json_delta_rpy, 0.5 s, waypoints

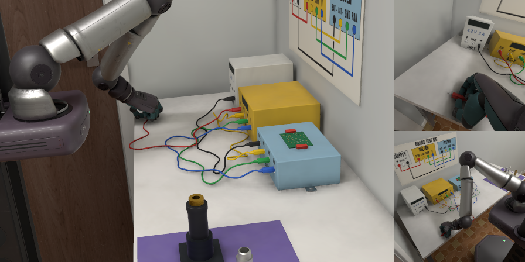R 300 415 -4, 0 42 -91, 100 0 0, 2, tips 18 34 105, 18 58 107, 6 44 71, -10 40 62, -21 39 57. Base. Camera 343 -1234 608, 6 92 -38, 99 -10 -7

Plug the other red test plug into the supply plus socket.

{"arm": {"position": {"x": 8.5, "y": 3.5, "z": 44.4}, "rotation": {"roll": 6.2, "pitch": 3.6, "yaw": -14.2}, "grip": 0.01, "thumb": {"thumb_x": 0.0, "thumb_y": 1.9, "thumb_z": -0.1}, "index": {"index_x": 1.0, "index_y": -4.1, "index_z": -1.2}, "middle": {"middle_x": 0.0, "middle_y": 0.0, "middle_z": -4.2}, "ring": {"ring_x": 0.0, "ring_y": 0.1, "ring_z": -4.1}, "little": {"little_x": 0.1, "little_y": 0.5, "little_z": -2.9}}, "base": {"forward": 0.1, "left": 0.0, "turn_left": 0.0}}
